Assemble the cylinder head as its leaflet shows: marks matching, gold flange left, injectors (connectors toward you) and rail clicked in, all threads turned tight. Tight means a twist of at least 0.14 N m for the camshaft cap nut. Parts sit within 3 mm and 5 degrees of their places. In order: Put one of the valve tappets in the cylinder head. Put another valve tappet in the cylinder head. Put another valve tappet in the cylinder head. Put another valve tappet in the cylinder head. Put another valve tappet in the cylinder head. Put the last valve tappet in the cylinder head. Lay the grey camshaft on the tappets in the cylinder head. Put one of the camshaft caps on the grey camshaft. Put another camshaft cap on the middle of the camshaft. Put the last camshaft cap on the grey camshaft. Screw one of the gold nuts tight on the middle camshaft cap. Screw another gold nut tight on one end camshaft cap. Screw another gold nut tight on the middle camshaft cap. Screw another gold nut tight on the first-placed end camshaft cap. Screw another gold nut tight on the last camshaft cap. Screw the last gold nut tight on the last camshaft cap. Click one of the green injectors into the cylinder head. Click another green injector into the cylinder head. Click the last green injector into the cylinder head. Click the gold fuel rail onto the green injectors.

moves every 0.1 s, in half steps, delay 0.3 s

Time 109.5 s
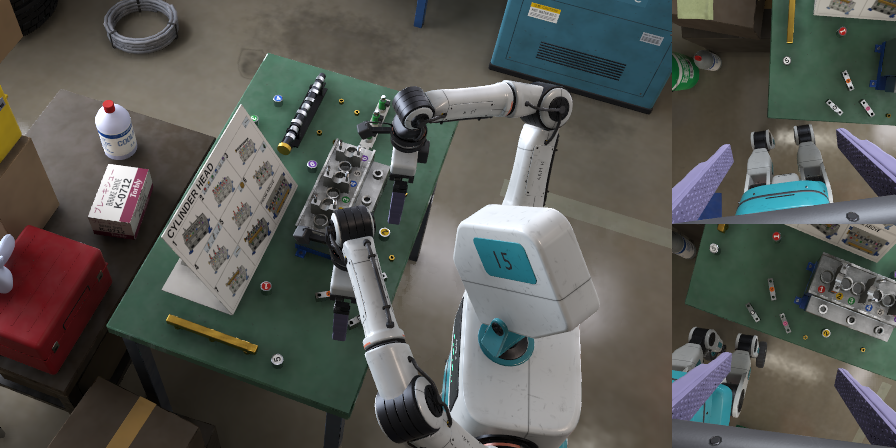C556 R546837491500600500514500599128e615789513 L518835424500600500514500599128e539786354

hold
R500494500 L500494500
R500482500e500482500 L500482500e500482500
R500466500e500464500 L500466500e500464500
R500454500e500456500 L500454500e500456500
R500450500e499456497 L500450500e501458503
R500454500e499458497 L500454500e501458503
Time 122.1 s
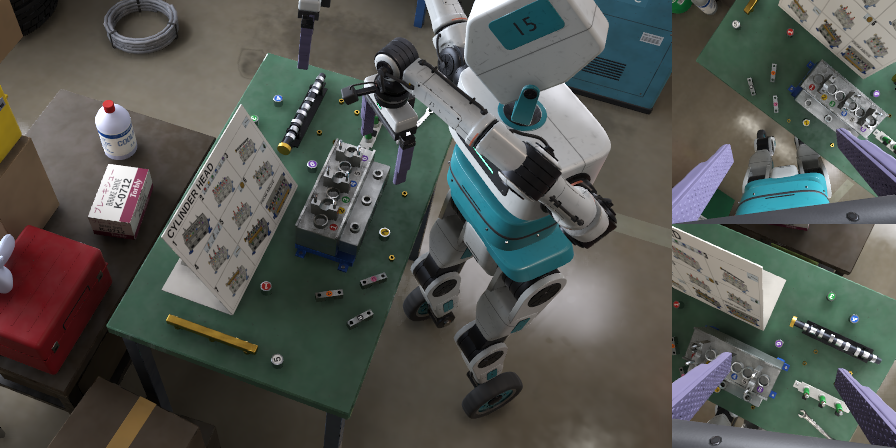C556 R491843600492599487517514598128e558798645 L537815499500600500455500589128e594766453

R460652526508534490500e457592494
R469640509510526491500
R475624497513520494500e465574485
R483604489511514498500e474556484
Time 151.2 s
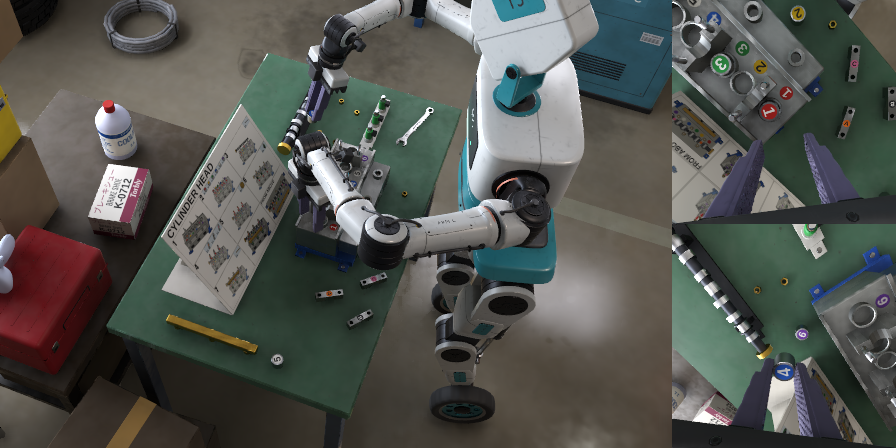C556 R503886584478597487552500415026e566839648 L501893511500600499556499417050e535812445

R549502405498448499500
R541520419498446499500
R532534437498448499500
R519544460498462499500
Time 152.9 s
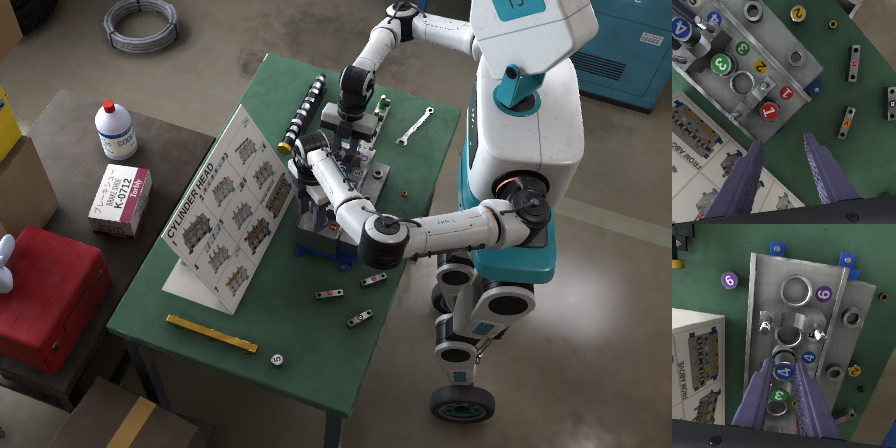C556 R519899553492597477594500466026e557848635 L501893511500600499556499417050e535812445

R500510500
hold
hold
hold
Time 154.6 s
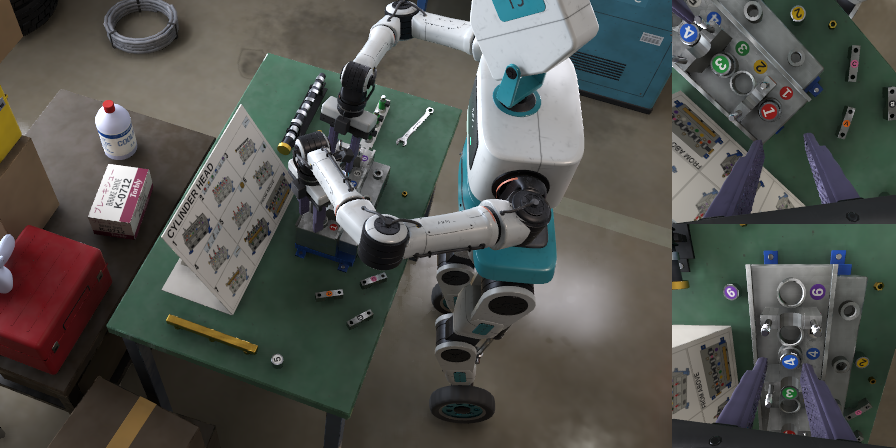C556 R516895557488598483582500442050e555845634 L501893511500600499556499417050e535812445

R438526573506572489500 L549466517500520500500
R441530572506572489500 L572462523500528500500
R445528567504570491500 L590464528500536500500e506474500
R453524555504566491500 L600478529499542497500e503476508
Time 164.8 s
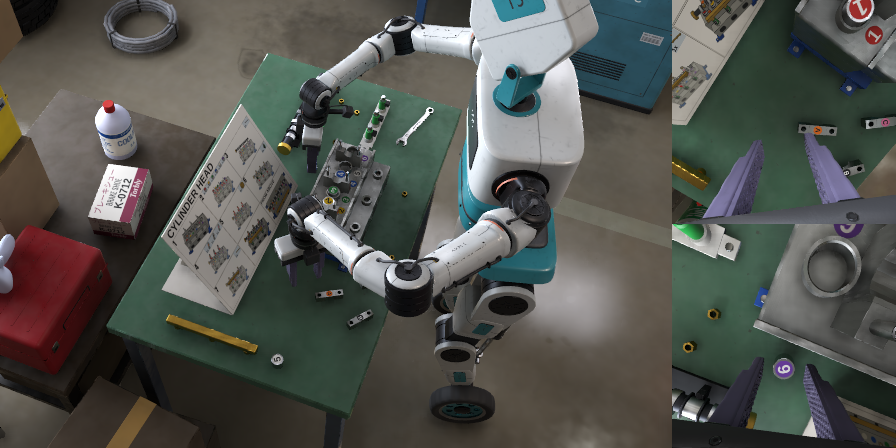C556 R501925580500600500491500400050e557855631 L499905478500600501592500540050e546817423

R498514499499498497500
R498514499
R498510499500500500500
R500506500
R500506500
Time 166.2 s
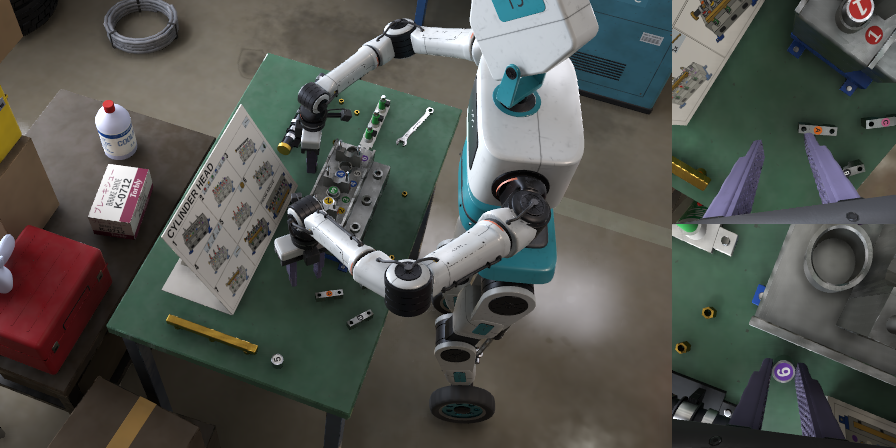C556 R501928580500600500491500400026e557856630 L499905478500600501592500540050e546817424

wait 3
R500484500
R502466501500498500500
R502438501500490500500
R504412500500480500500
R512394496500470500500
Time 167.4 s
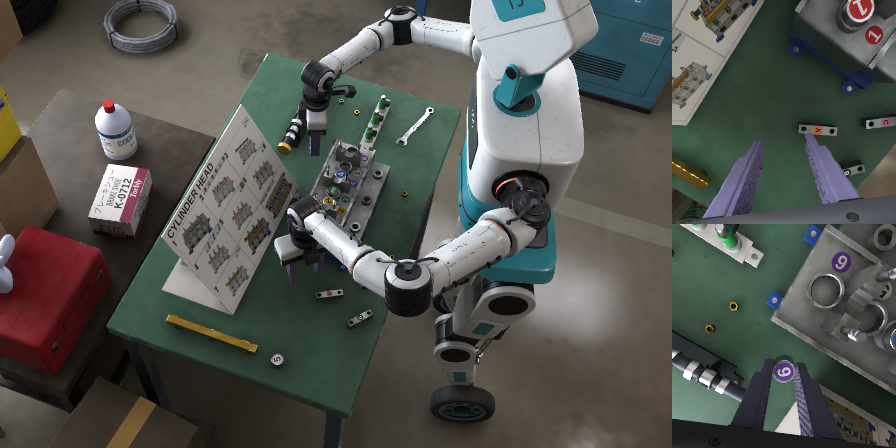C556 R504903580500600500514500401026e555846634 L499905478500600501592500540050e546817424

R559424486499434497500e504428519
R561452485499432497500e507446515
R560484484501432496500e511466517
R550518487501434498500e510496512
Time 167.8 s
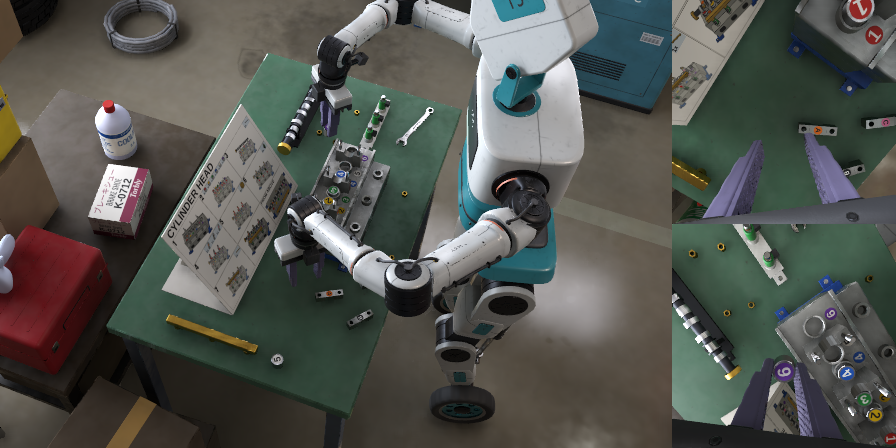C556 R514883577499600500556501417026e556831638 L499905478500600501592499540050e546817424

R538544489499438497500e509518510
R524564494499454497500
R511564498501472498500
R504550500500486500500
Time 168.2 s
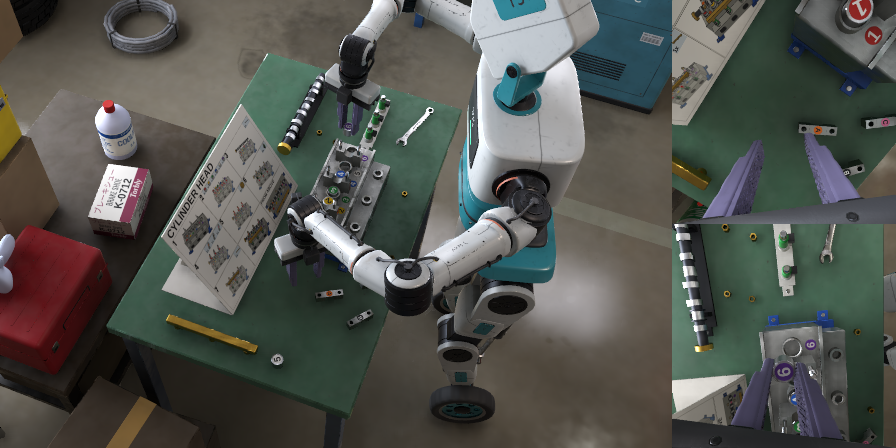C556 R525885574500600501589500454026e558829641 L499905478500600501592500540050e546816424

R503532499
R500514500
R500504500
hold
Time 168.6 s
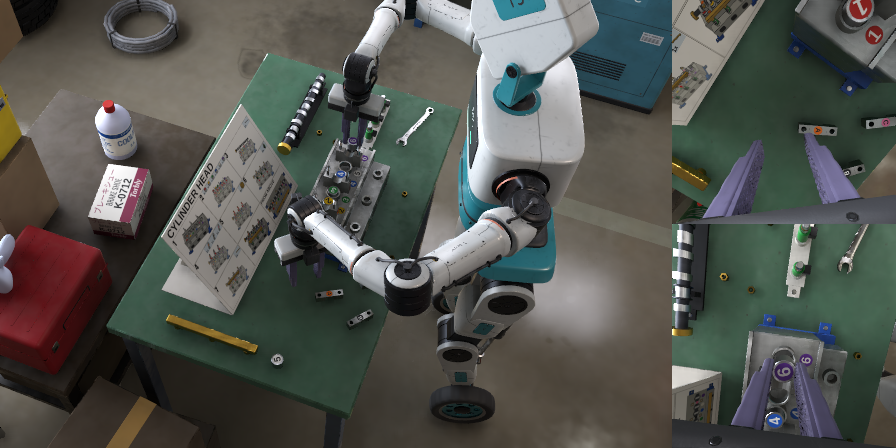C556 R527897574500600501594500466026e558834641 L499905478500600501592500540050e546816424

hold
R500506500
R500514500
R499518502
R499516502
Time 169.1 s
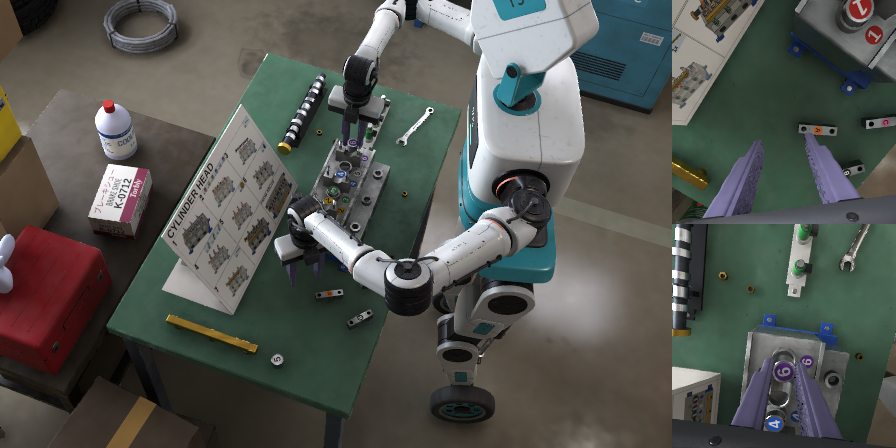C556 R527898574500600501594500466026e559835641 L499905478500600501592500540050e546816424

R500516500
R500516500
R500514500
R500508500
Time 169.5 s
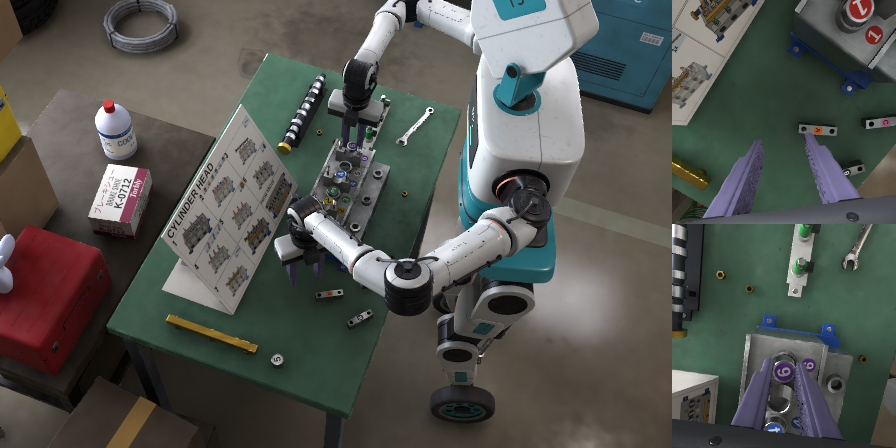C556 R527901574500600501594500466026e559836641 L499905478500600501592500540050e546816424

R500504500
hold
hold
R500500500500502500516
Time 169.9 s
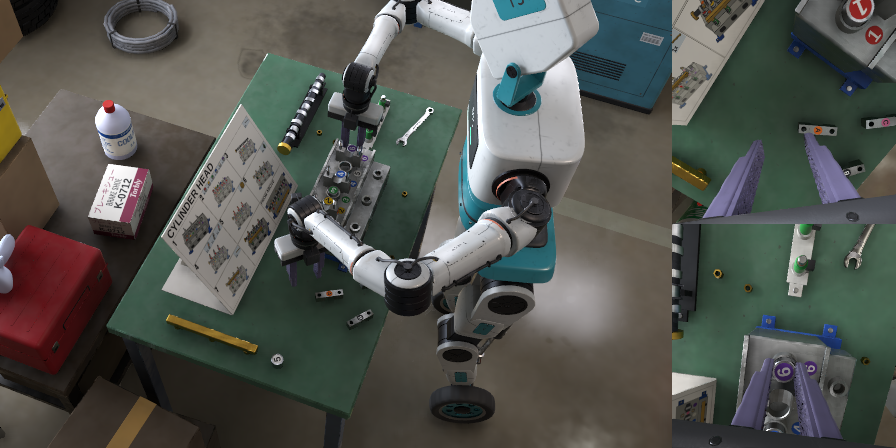C556 R527903574500600501594500466026e559837641 L499905478500600501592500540050e546816424

hold
hold
hold
hold
hold
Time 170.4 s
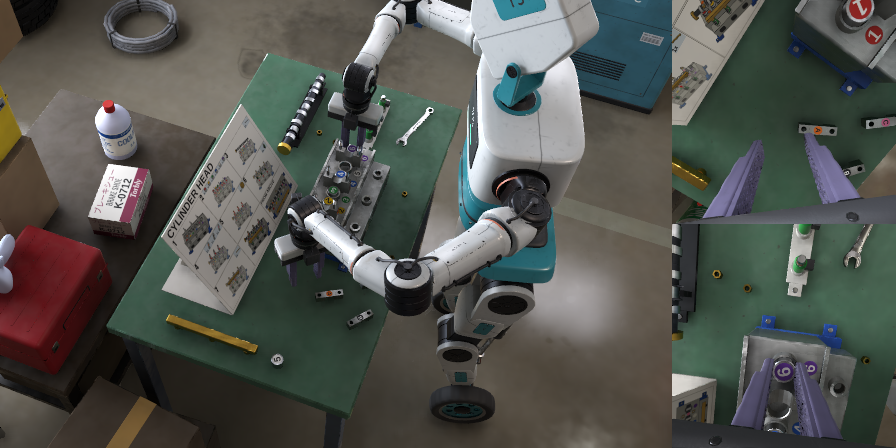C556 R527903574500600501594500465026e559837641 L499905478500600501592500540050e546816424

R500498500
R500486500 L495502490
R497474501 L490506475499498502500
R492472510500498500500 L484510451499494502500
R483478523 L476516429500490500500
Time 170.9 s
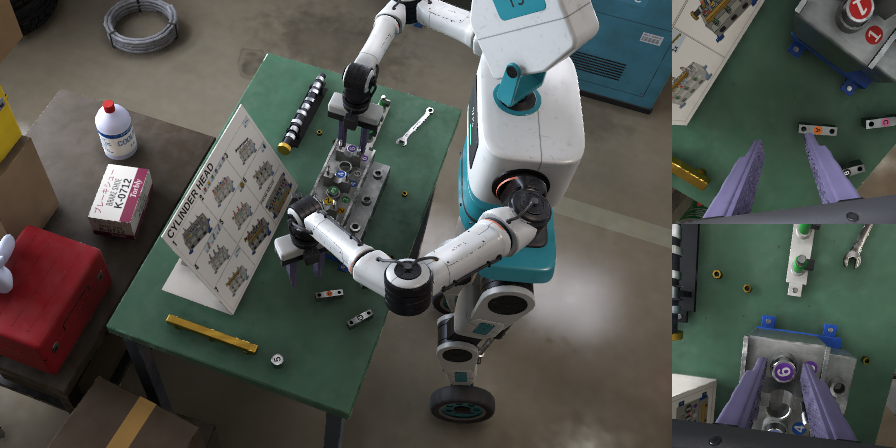C556 R527903574500600501594500465042e559837641 L498905478500600501592500540050e546816423

R462488550500498500500 L469522411500484500500
R441498576500498500514 L465526401498476499500
R427506596500498500500 L464528399498468499500
R421510607500496500500 L466530404500462500500e507512492
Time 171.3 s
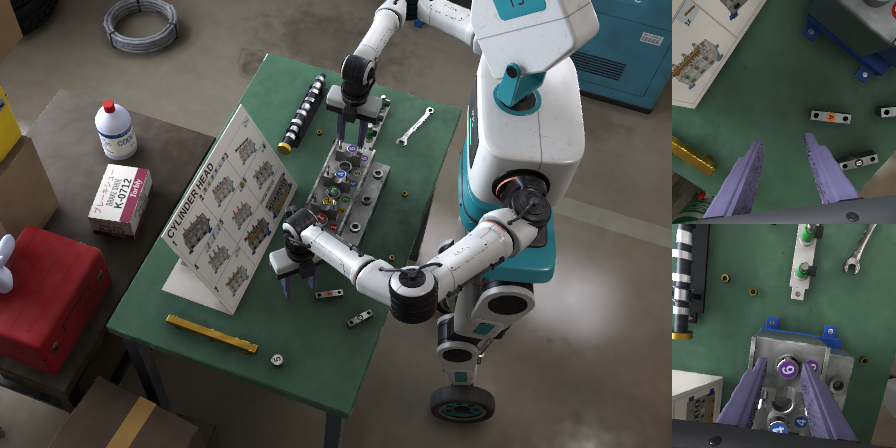C556 R524898578500600501594500467042e561834644 L494908466500600501589500545050e550819418

R420514609499496502500e512496513 L471534414499458502500
R424514604499496502500 L475536431497458501500
R434516589 L484540453498466499500
R449520568502498501500 L492542476500476500500
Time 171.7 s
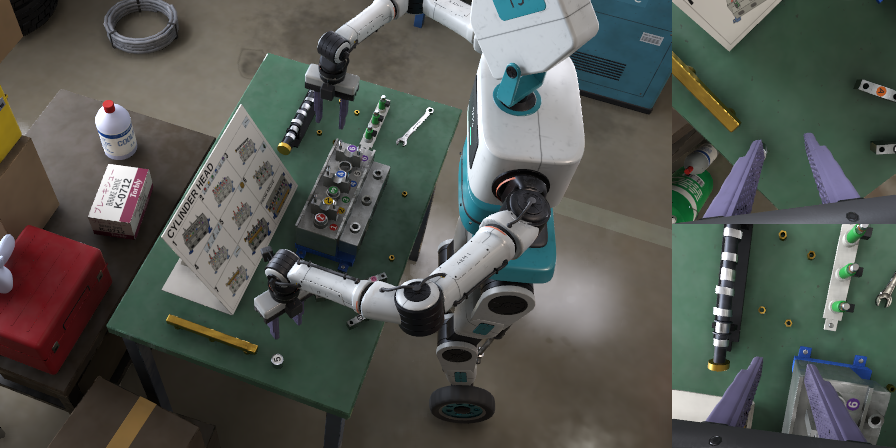C556 R508899599501600500595499469056e565834648 L487915444500600500575499566050e552823416

R467520543 L495534492499486502500
R483518521 L499524497
R493512508 L500512500
hold
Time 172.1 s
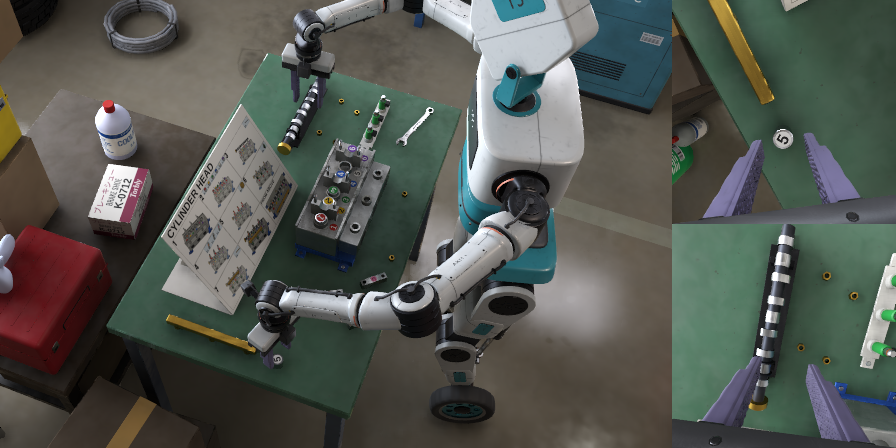C556 R495903617501600499595499470056e563834647 L484923436501600500558499581050e550827418

hold
hold
L499506502
L500514504
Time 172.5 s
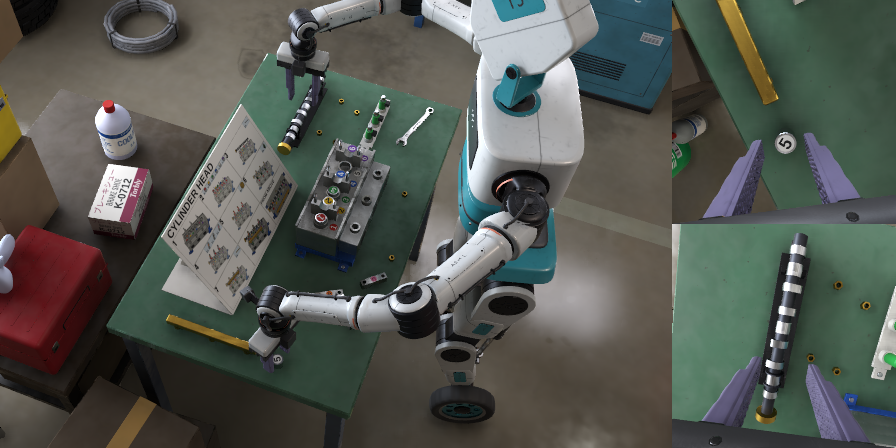C556 R494905619501600500596499471056e563835646 L483925436500600500557500582050e550828418

L500514504
L499508502
L500504500
L500504500
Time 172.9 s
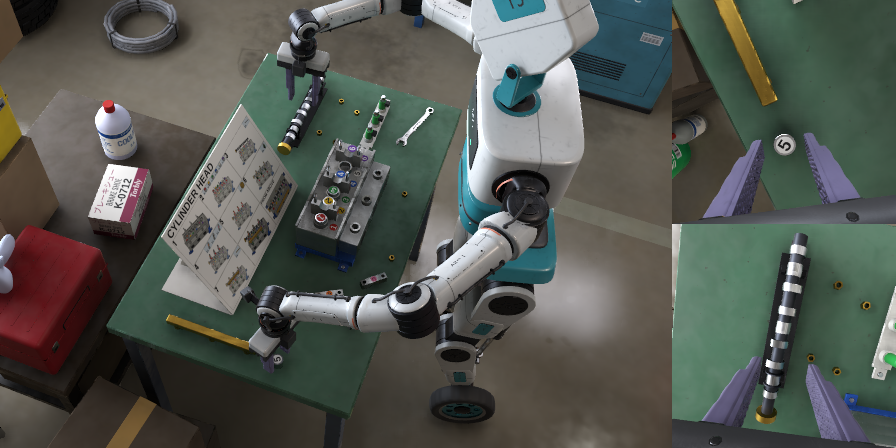C556 R494905619500600500596500470056e563835646 L484927436500600500557500582050e550829419

L500504500
hold
hold
L500500500500500500460
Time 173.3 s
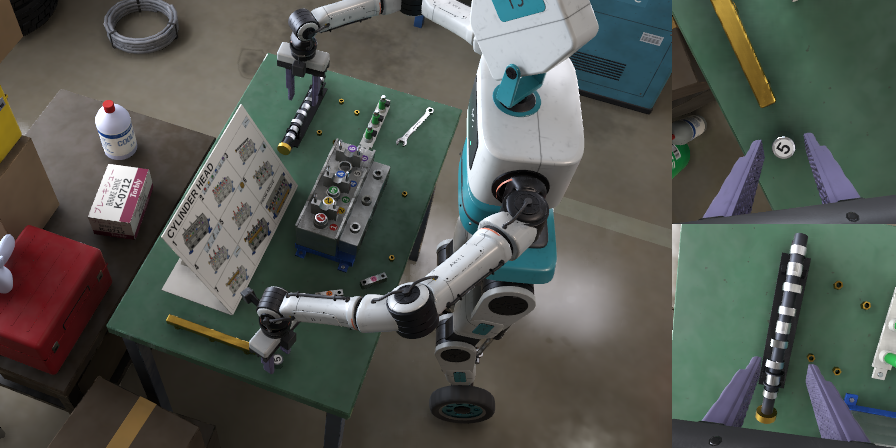C556 R494905619500600500596500470056e563835646 L484928436500600500557500582050e549829419

L500500500500500500460
L500500500500500500460
hold
hold
L500500500500500500467
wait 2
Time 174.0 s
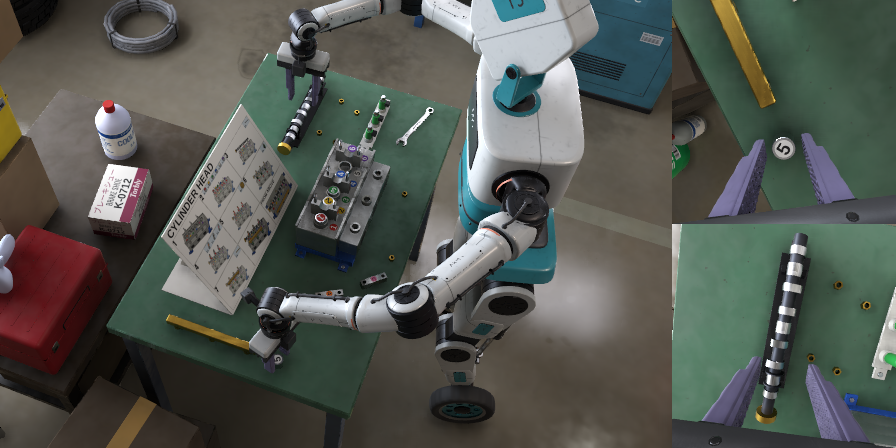C556 R494905619500600500596500470056e563835646 L484928436500600500557500582027e549829419

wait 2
L500486500
L501470503500504500500
L507454520500516500500
L512442541501526498500
L519432567501530498500e503464499
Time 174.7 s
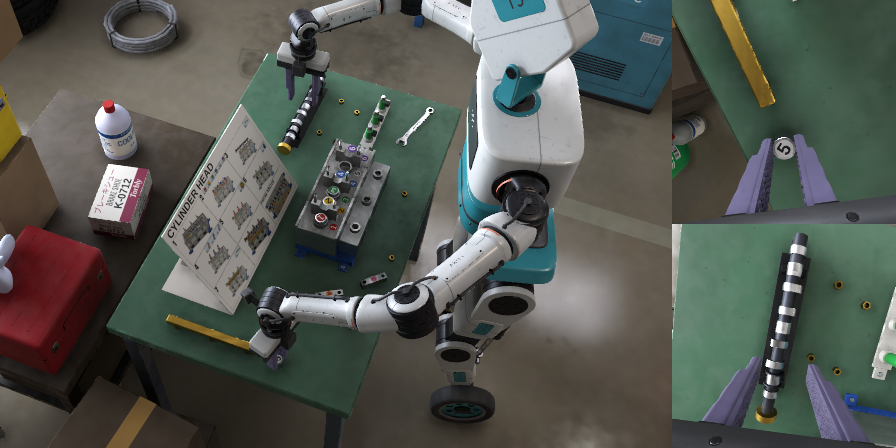C556 R494905618500600500596500470056e563835646 L484926437500600500558500581026e550828418

L528428590501532498500e499462504
L533430600500532500500e494460511
L533434605500530500500
L534438607501528498500
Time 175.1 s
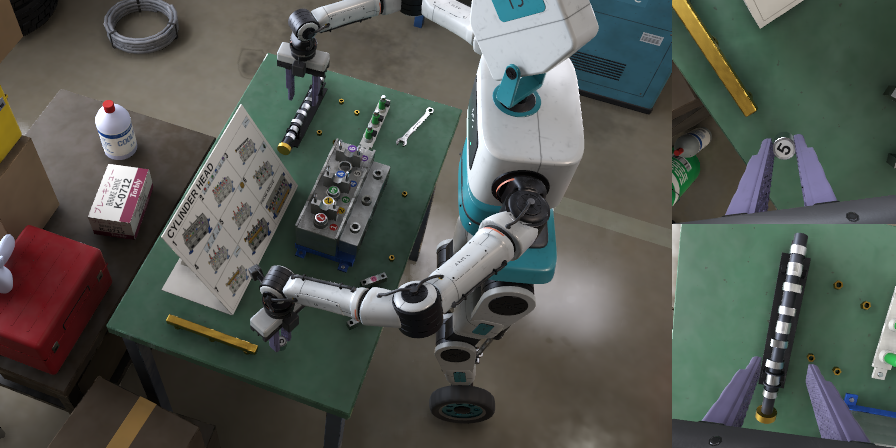C556 R494905618500600500596500470056e563835646 L487913448500600500572500569026e551821417

R500500500 L533440611501528498500
L535444612501528498500
L536448614501526498500e470466551
L535452616501526498500
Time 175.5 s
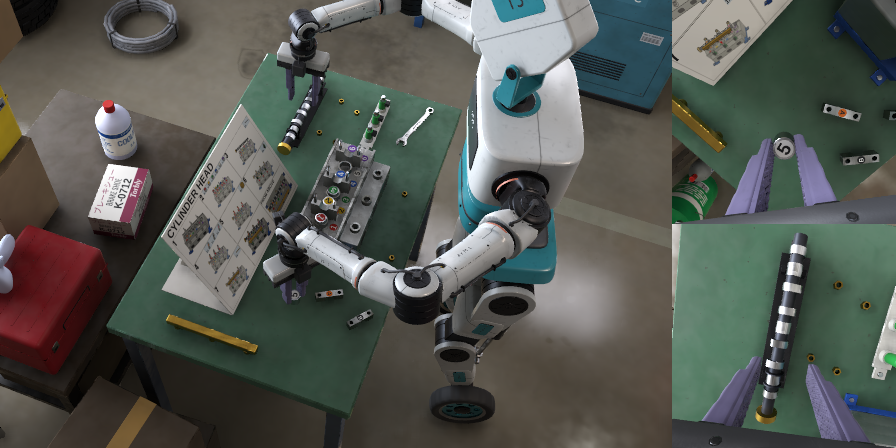C556 R494905618500600500596500470056e563835646 L495897474500600500588501548026e548814422

L535454616501526498500
L537460617502526501500
L536464619502526501500e472474579
L536468620500528500500e474474591
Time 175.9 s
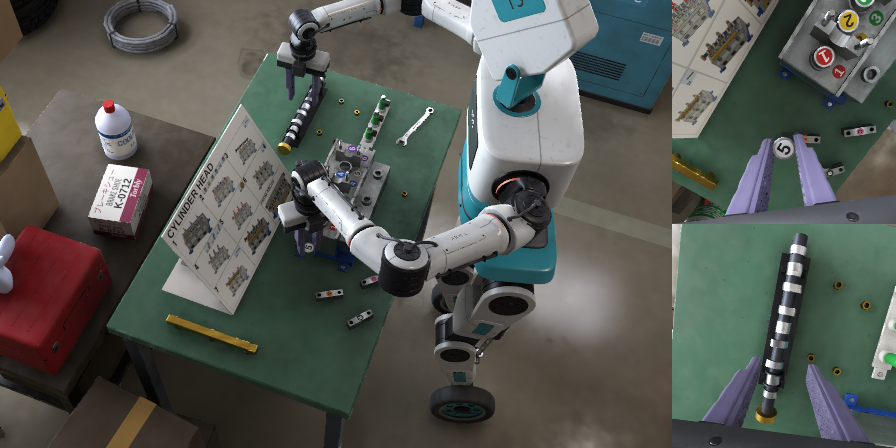C556 R494905619500600500596500470056e563835646 L502888496500600499595500532026e540808435

L538472621501528498500e477484596
L538480621503528499500e482490598
L538490621502530501500
L536502619502534501500
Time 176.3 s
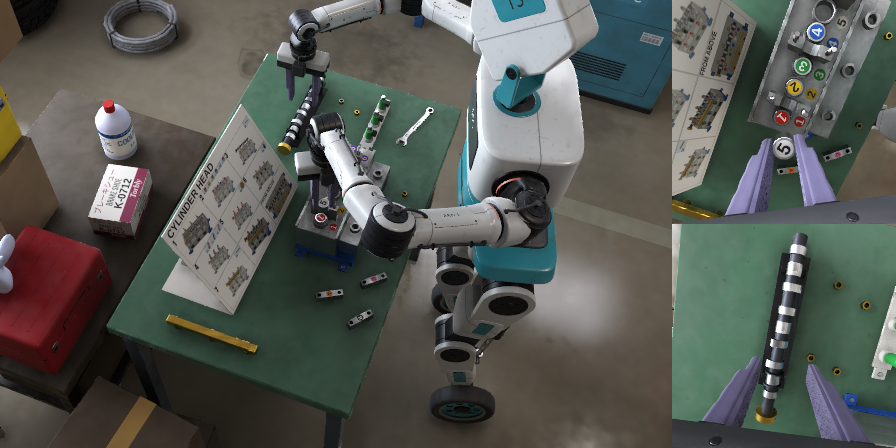C556 R494905619500600500596500470056e563835646 L511879525500600499600500509026e535803455

L534516613502536501500
L528536594502534501500e502522586
L522552571502530501500
L512562541502524501500
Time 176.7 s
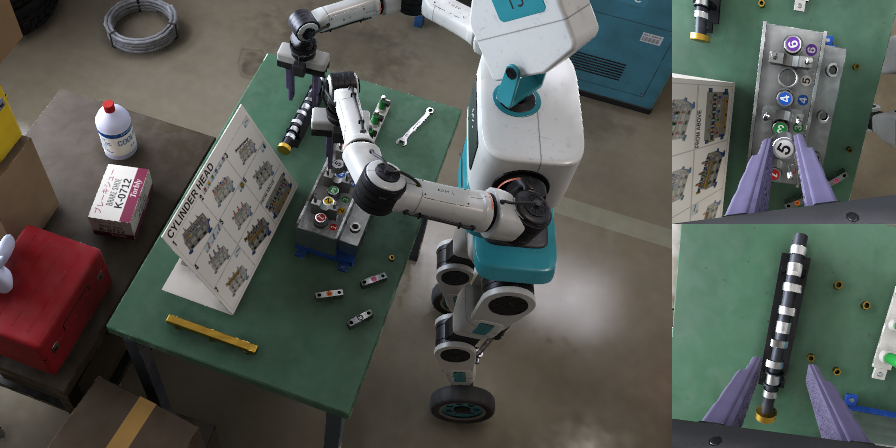C556 R494905619500600500596500470056e563835646 L518879548501600499599499488026e533805478

L504566519502516501500
L500552506
L500534500
L499516497
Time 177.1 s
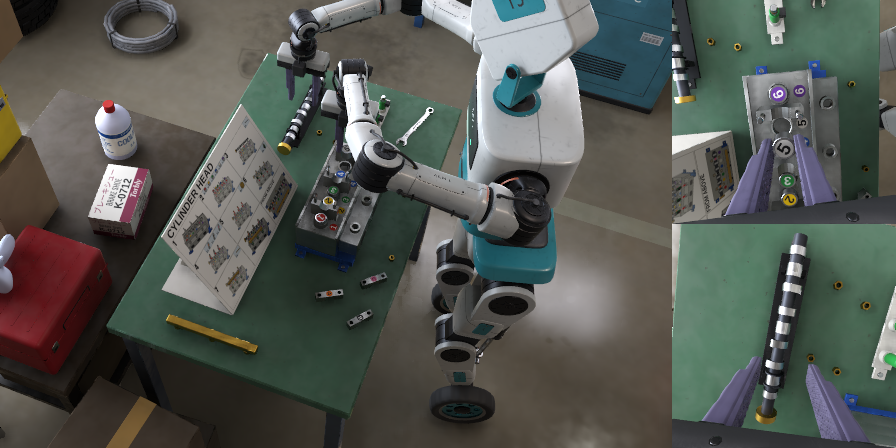C556 R494905619500600500596500470056e563835646 L523890561500600499595499467026e533812488

hold
L500500500
hold
hold
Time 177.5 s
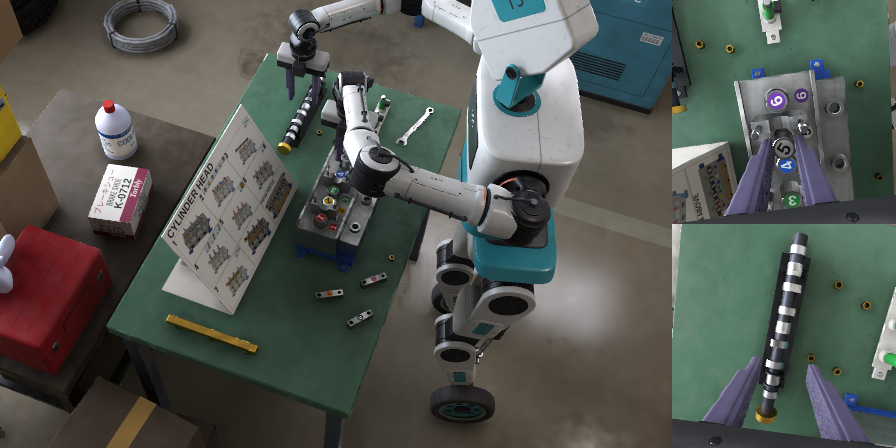C556 R494905619500600500596500470056e563835646 L523897561500600500594500466026e532815488

L499506502
L499514502
L500516500
L500516500
L500516500e500502504
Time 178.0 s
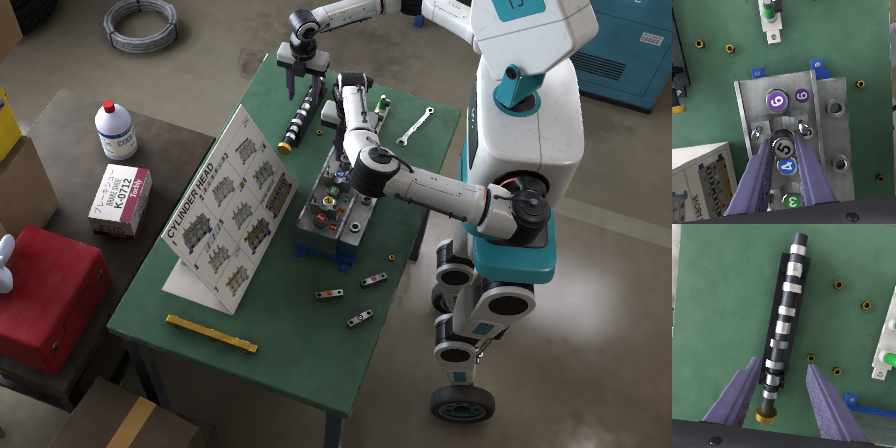C556 R494905619500600500596500470056e563835646 L523898562500600500594500466026e532816489

L500516500
L500514500
L500510500
L500506500
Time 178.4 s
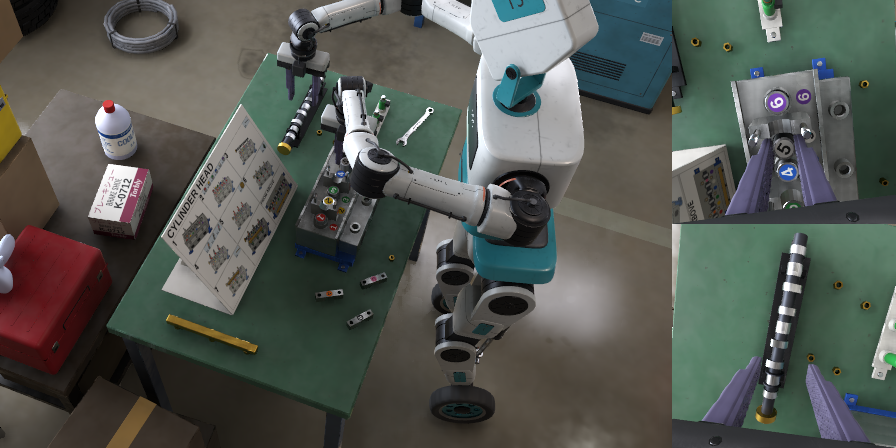C556 R494905619500600500596500470056e563835646 L523902562500600500594500466026e532817489

hold
hold
hold
L500500500500500500516
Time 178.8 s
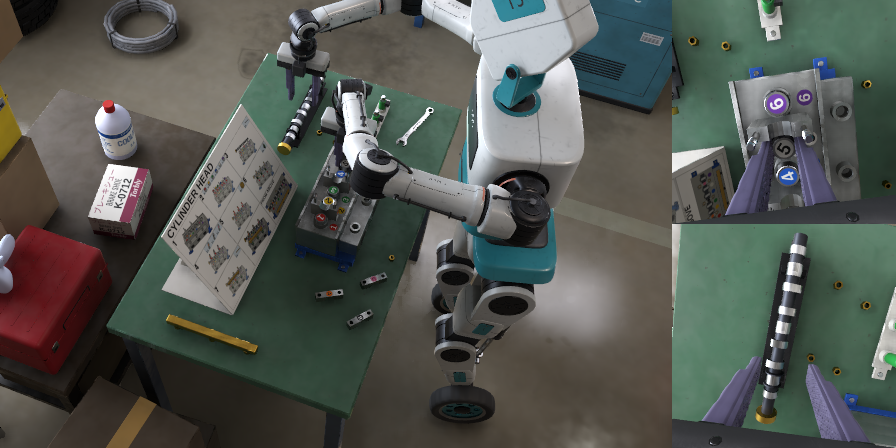C556 R494905619500600500596500470056e563835646 L523903562500600500594500466026e532818490

hold
hold
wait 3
R499508504 L500492500
R498520510499502502500 L500478500
